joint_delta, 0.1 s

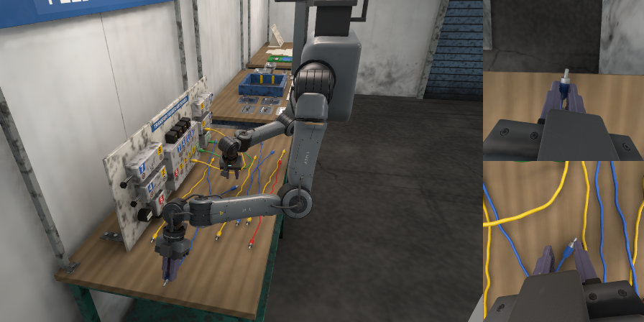R joints 15 3 -53 89 -7 -112 140, 371 -24 74, 5 -37 -93, -99 -12 0, 33. L joints -1 23 17 87 -11 -83 76, 424 571 68, 6 39 -92, 99 -15 0, 14. Torso joints 592. Base. Camera 38 1199 871, 20 -85 -49, -98 -22 -2

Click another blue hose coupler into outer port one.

R496509505509500499496500 L497498492507504496505486 B500507501
